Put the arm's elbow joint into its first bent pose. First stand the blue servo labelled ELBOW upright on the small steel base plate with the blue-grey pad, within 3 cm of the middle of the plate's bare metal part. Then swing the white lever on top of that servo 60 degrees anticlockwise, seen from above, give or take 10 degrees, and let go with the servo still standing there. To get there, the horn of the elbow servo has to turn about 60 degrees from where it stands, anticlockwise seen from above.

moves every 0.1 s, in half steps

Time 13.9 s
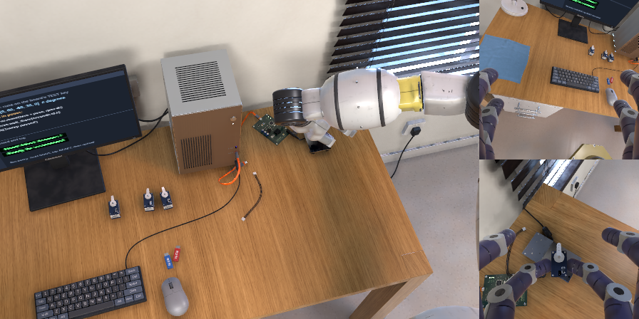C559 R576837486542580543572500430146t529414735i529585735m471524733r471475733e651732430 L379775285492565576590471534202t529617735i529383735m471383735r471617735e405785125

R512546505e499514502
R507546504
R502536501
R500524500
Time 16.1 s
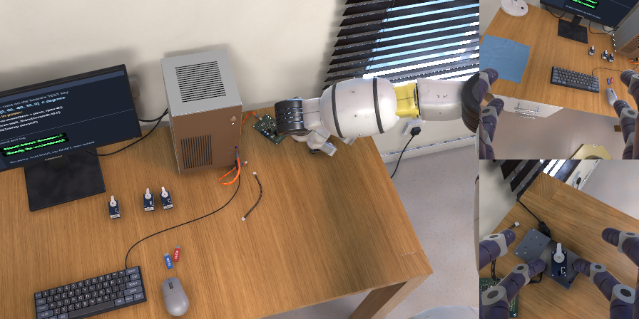C559 R578848487541580544573500431146t529414735i529585735m471539735r471461734e651736431 L379776285492565576590471534202t529617735i529383735m471383735r471617735e405785125

R505492503499478511500
R507492502497474513500
R507492502497472513500
R507492502497472513500
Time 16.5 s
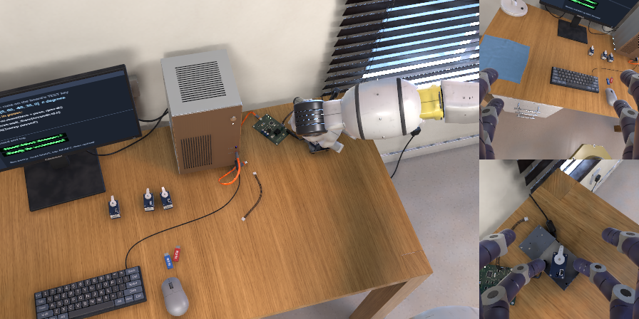C559 R578847488527583549583505445146t529414735i529585735m471539735r471461734e664736429 L379775285493565576590471533202t529617735i529383735m471383734r471617735e406785124

R505490503497470513500
R505490505498472515500
R507490504498472515500e584504475
R507490504496472516500
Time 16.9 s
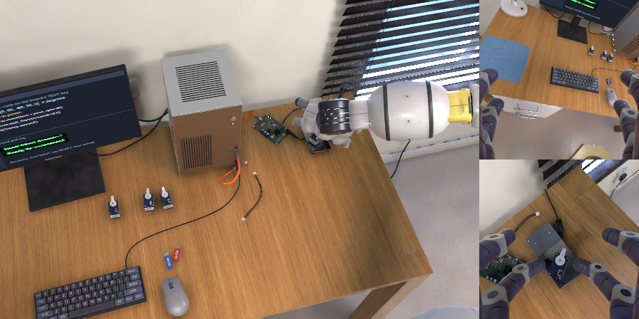C559 R578845489509585551592512463146t529414735i529585735m471539735r471461734e681737425 L379775285493564576590471533202t529617735i529383735m471383735r471617735e406786124

R507492504495470514500
R508492506498470515500
R508492506498470515500
R506490507498472515500
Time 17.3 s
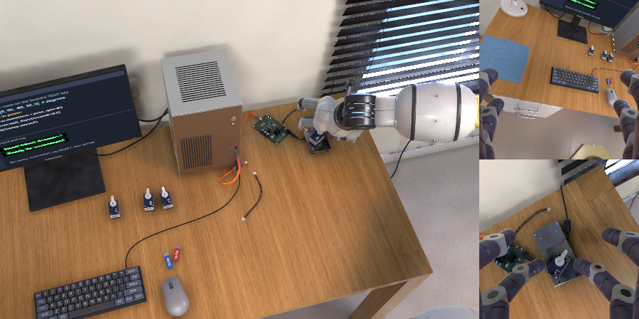C559 R579843490489587549597521486146t529414735i529585735m471539735r471461734e697740420 L379775285493564576590471533202t529617735i529383735m471383735r471617735e405786125

R504490507496472516500
R506494507496472516500
R508494506498472515500
R508492506498474515500
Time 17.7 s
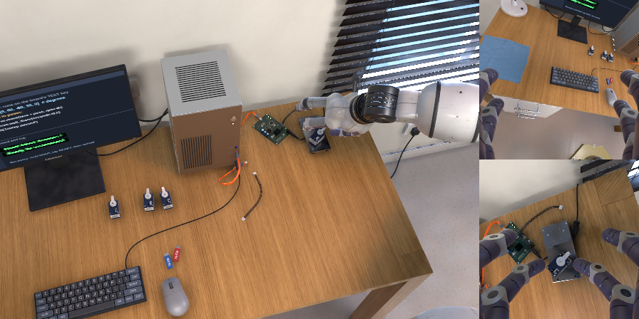C559 R579841491474586544596528502146t529414735i529585735m471539735r471461734e709745413 L379775285493564576590471533202t529617735i529383735m471383735r471617735e405786125

R505494505499478511500
R504494505498486509500
hold
R501500502499498502500
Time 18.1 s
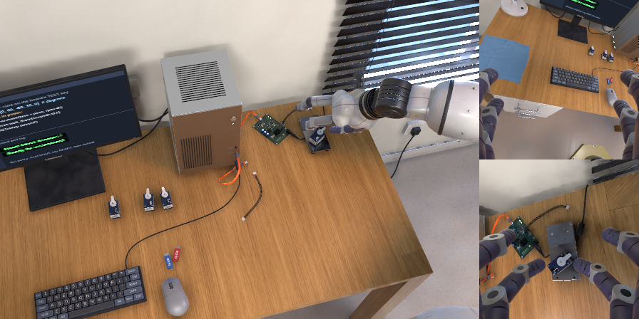C559 R579840492464585539593534513146t529414735i529585735m471539735r471461734e714747410 L379775285492565576590471534202t529617735i529383735m471383735r471617735e405786125

hold
hold
Rm500491500r500506502
hold
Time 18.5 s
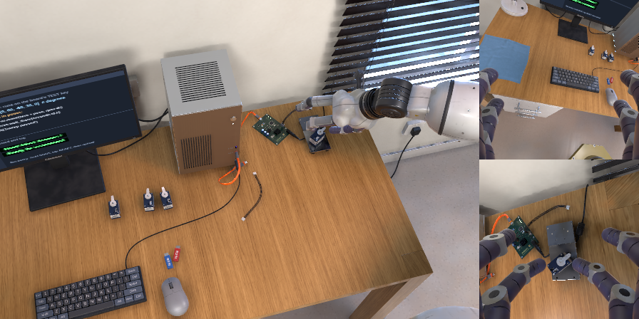C559 R579840492464585539593534513146t529414735i529585735m471534735r471464735e715747410 L379775285492565576590471534202t529617735i529383735m471383735r471617735e405786125

Rm500492500r500506502
Rr500508500
Rm500498500r500510499
Rr500510499
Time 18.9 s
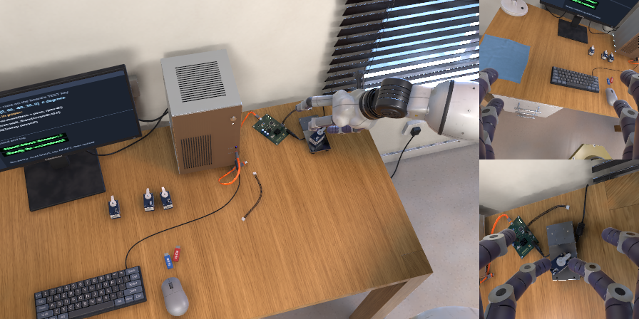C559 R579840492464585539593534513146t529414735i529585735m471529735r471474736e715747410 L379775285492565576590471534202t529617735i529383735m471383735r471617735e405786125

Rr500510499
Rr500510498
Rr500511498
Rr500508498
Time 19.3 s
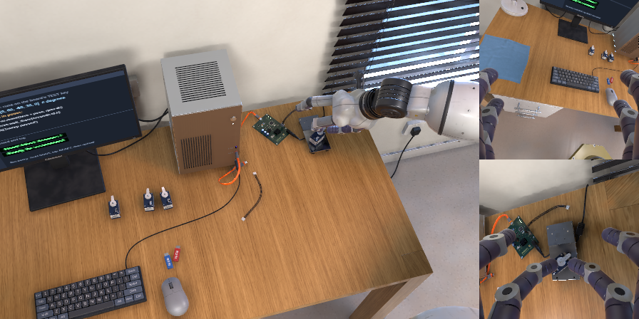C559 R579840492464585539593534513146t529414735i529585735m471528735r471487734e715747410 L379775285492565576590471534202t529617735i529383735m471383735r471617735e405786125

hold
hold
R503506503
R505510505
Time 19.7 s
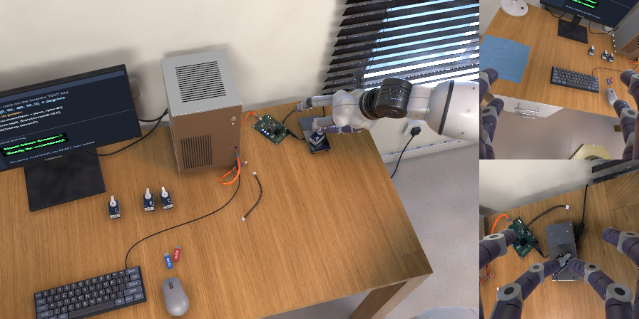C559 R579841492464585539593534513146t529414735i529585735m471528735r471489733e714747410 L379775285492565576590471534202t529617735i529383735m471383735r471617735e405786125

R504514505
R501512504
R499510502
R501508502r500501500
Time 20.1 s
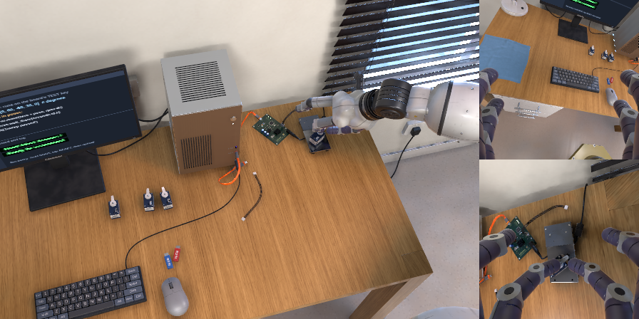C559 R579843493463585539593534513146t529414735i529585735m471528735r471490732e714748410 L379775285492565576590471534202t529617735i529383735m471383735r471617735e405786125

R502510501
hold
R502508501502500499500
Rr500500501
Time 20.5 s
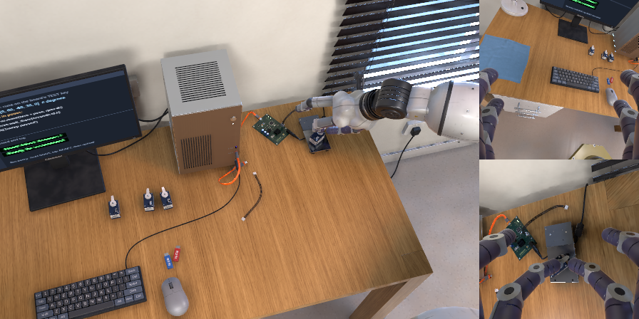C559 R579843493463584539593535513146t529414735i529585735m471528735r471490732e714748410 L379775285492565576590471534202t529617735i529383735m471383735r471617735e405786125

hold
R502510501r500501502
R501514502501498498500
R500518500501496498500
R501522502501492498500r500499501
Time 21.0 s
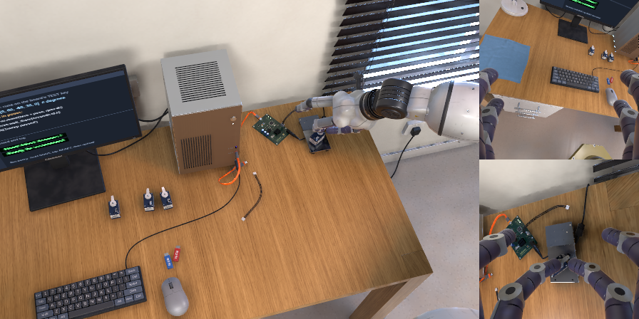C559 R579842493462584538593535515146t529414735i529585735m471528735r471492733e714748410 L379775285492565576590471534202t529617735i529383735m471383735r471617735e405786125

R502526501502488499500r500497501
R502528501499484498500r500496501
R501528502501482498500r500495501
R499528502501480498500r500496502
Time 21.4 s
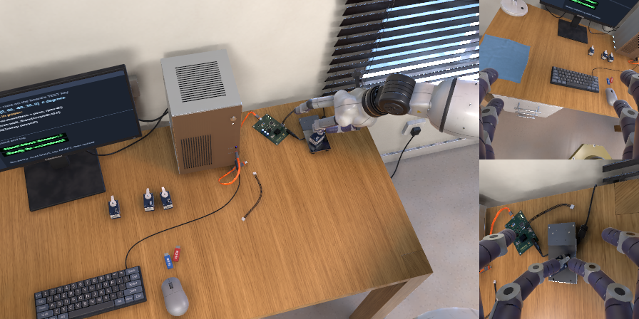C559 R578843493458584534591535523146t529414735i529585735m471528735r471490732e715748410 L379775285492565576590471534202t529617735i529383735m471383735r471617735e405786125

R498526501501476498500r500497503e498496501
R498524501501474498500r500502502e495494504
R496524501503474497500r500506501
R496526501503476497500r500507501
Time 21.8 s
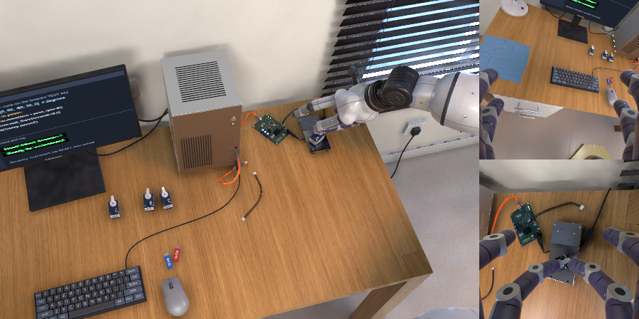C559 R577843493452584525584536540146t529414735i529585735m471529735r471490732e714747410 L379775285492565576590471534202t529617735i529383735m471383735r471617735e405785125

R499526502503478497500m500498500
R501528502504482499500m500496499
R501528502504486499500m500494499
hold
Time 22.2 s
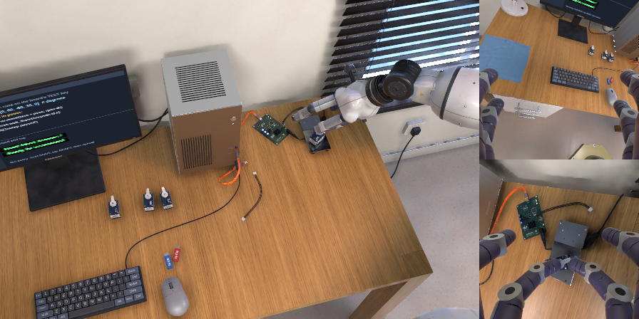C559 R576843493449584519579536550146t529414735i529585735m471530735r471491733e713747411 L379775285492565576590471534202t529617735i529383735m471383735r471617735e405785125

hold
hold
hold
R501528502503494497500
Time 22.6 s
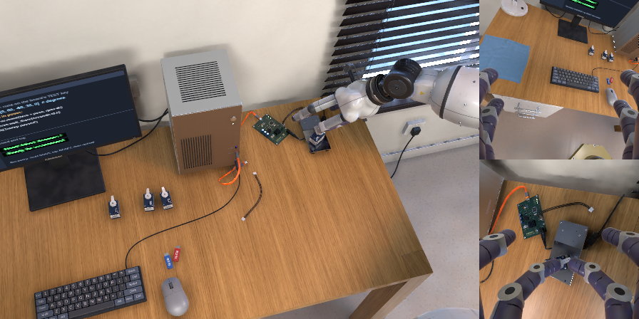C559 R576843493449584518578536552146t529414735i529585735m471529735r471491733e713747411 L379775285492565576590471534202t529617735i529383735m471383734r471617735e405785125

R499528502503486497500
R497528503504478499500
R496528501506474498500
R496528501506470498500
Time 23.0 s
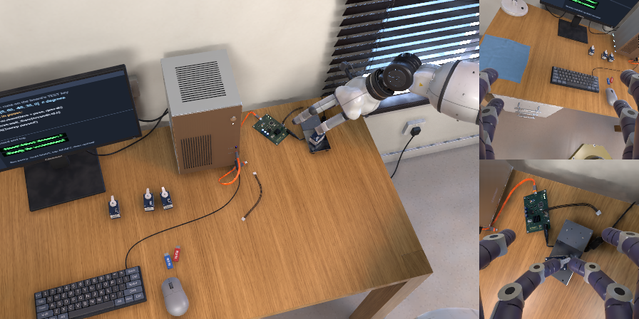C559 R575843493447584510568536564146t529414735i529585735m471529735r471491733e710747413 L379775285492565576590471534202t529617735i529383735m471383735r471617735e405785125

R496530501503468497500
R494530502504466499500
R494530502504466499500
R494528500506468498500e467494517
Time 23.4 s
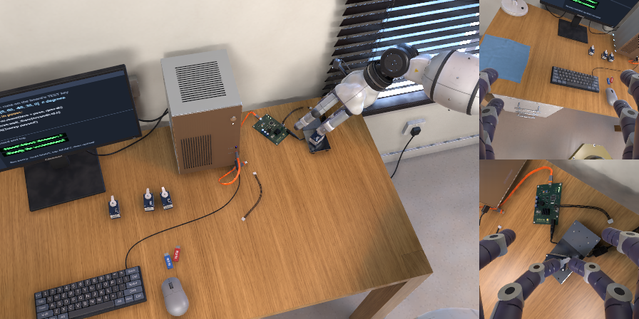C559 R574843492446584496551537578146t529414735i529585735m471529735r471490733e704747416 L379775285492565576590471534202t529617735i529383735m471383735r471617735e405785125

R494528500506468498500
R493528498506466498500
R493528498504466499500
R493528498504468501500
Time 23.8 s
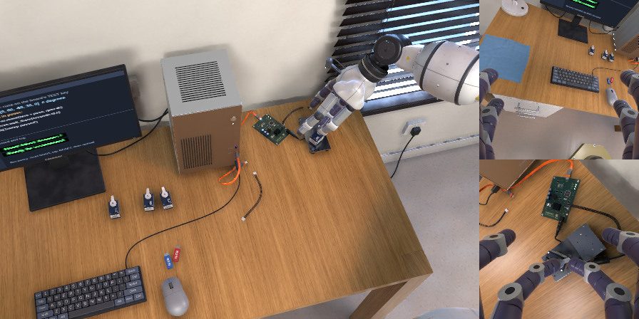C559 R572843491448584483531536588146t529414735i529585735m471529735r471490733e695746421 L379775285492565576590471534202t529617735i529383735m471383734r471617735e405785125

R493528498504470501500
R495528497506476500500
R495528497506480498500
R497528497504484501500
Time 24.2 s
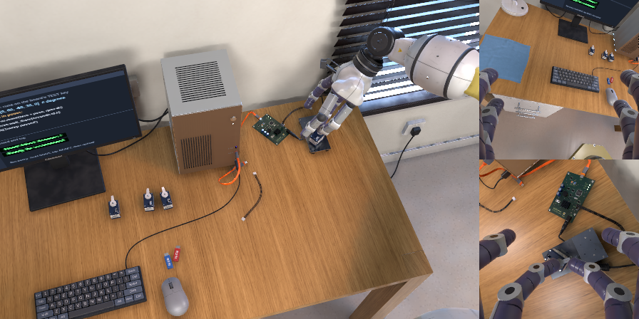C559 R572843491452584476517536592146t529414735i529585735m471528735r471490733e687746424 L379775285492565576590471534202t529617735i529383735m471383735r471617735e405785125

R498528499504490501500
hold
R499528498504498501500
hold
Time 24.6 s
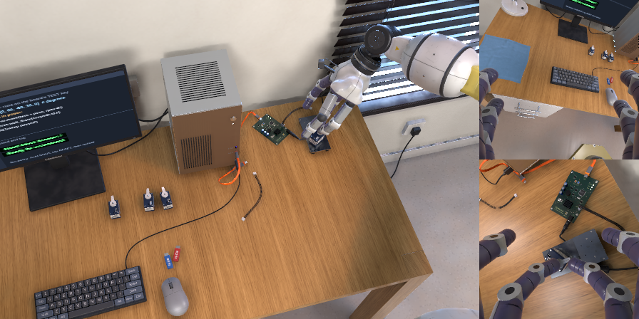C559 R571843490454585474513536593146t529414735i529585735m471528735r471490733e685746425 L379775285492565576590471534202t529617735i529383735m471383735r471617735e405785125

hold
hold
R502524499505506503500
R504518501503512503500
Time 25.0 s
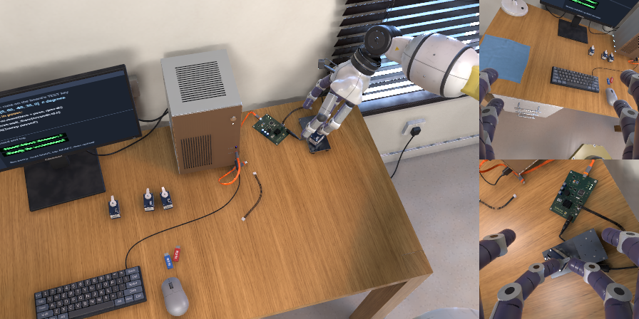C559 R572843491453585475516535592146t529414735i529585735m471528735r471490733e685746425 L379775285492565576590471534202t529617735i529383735m471383735r471617735e405785125

R504514501503516503500
R504510501505518503500m500502500r500501499
R504504501505518503500m500504499r500500498
R504498501503518503500m500503500r500499498
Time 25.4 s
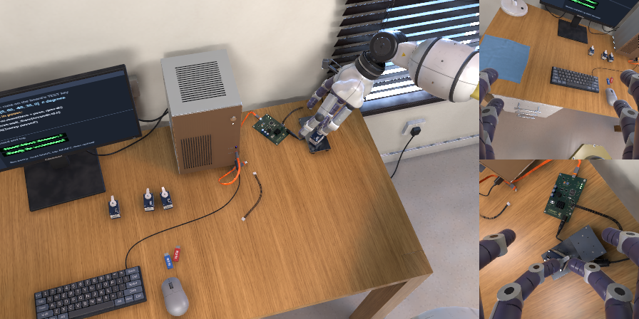C559 R572843491450585483527534590146t529414735i529585735m471529734r471490732e692746422 L379775285492565576590471533202t529617735i529383735m471383735r471617735e405786125

R504488501503518503500r500500498
R502482499501516504500m500499500r500500499
R502486499501508502500m500499500r500500501
hold
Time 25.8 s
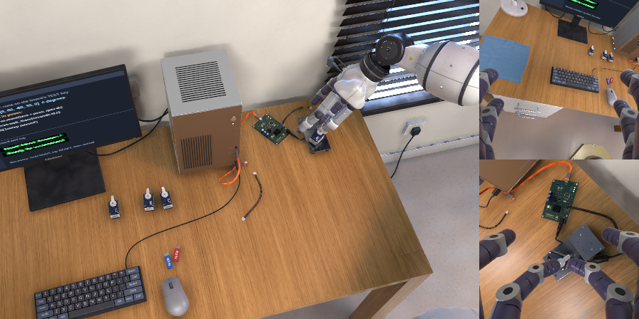C559 R573840492448585488535534587146t529414735i529585735m471529734r471490731e698746420 L379775285492565576590471533202t529617735i529383735m471383735r471617735e405786125

hold
R502486499500506500500t500516500i500485500m500541500r500458504
R504468499500514500500t500504500i500497500m500552501r500430503
R507452496500522500500t500497500i500503500m500547499r500438501
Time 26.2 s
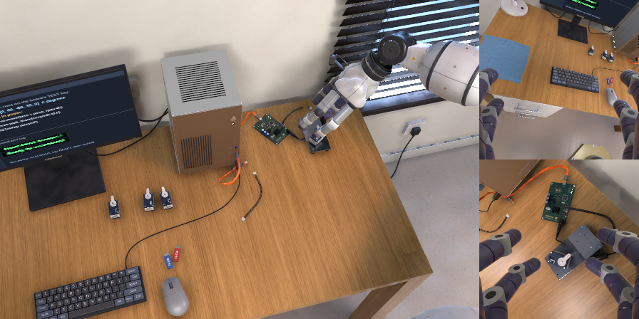C559 R573836492447585491541534585132t529421735i529579735m471570736r471438737e700745419 L379775285492565576590471534202t529617735i529383735m471383735r471617735e405786125

R509444489501526502500r500463498 L500500500
R516440475500528500500r500486498
R522436459500528500500
R522436452500528500500
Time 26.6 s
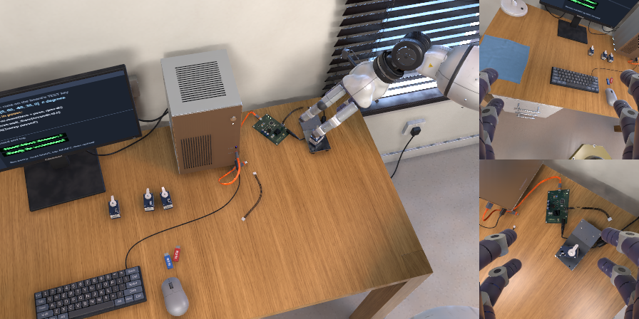C559 R577823486447585503558533574143t529416735i529584735m471585734r471416735e712745412 L379775285493564576590471533202t529617735i529383735m471383735r471617735e405786125

R521444455499526502500
R516458467499518502500
R512472476498510501500
R505486488
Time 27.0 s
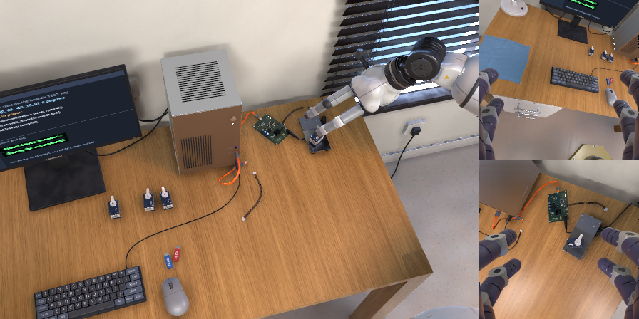C559 R580815480447584511567533566143t529416735i529584735m471585734r471415735e721748405 L379775285492565576590471534202t529617735i529383735m471383735r471617735e405786125

R503498495496500499500
hold
hold
hold
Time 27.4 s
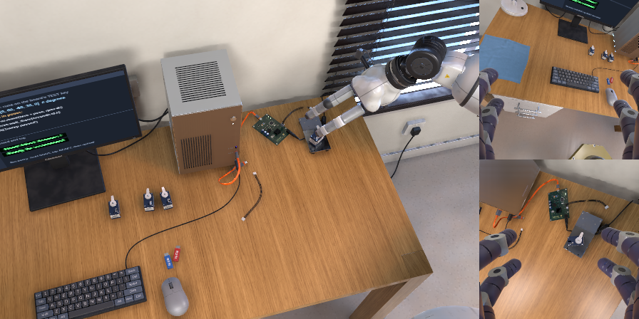C559 R580815480448585510567534566143t529416735i529584735m471585734r471415735e721748405 L379775285492565576590471534202t529617735i529383735m471383734r471617735e405786125

hold
hold
hold
hold
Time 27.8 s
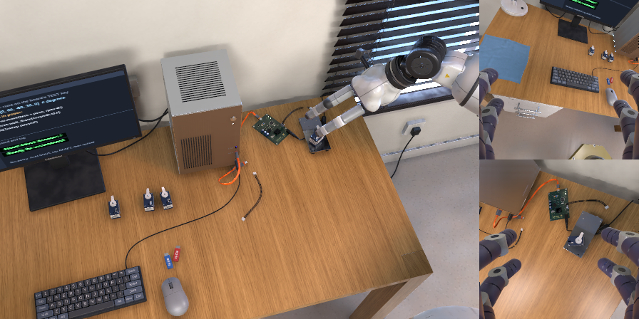C559 R580815480448585509567534566143t529416735i529584735m471585734r471415735e721748405 L379775285492565576590471534202t529617735i529383735m471383735r471617735e405785125

hold
hold
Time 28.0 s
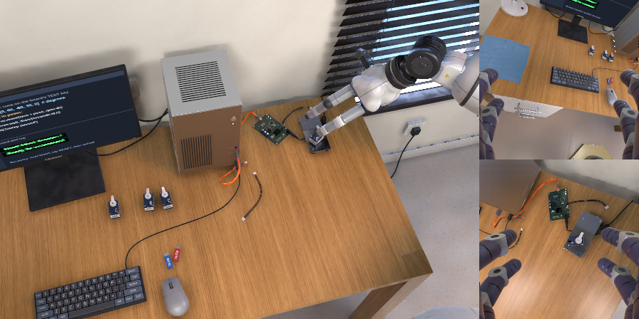C559 R580815480448585509567534566143t529416735i529584735m471585734r471415735e721748405 L379775285492565576590471534202t529617735i529383735m471383735r471617735e405785125

hold
hold
hold
hold
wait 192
done
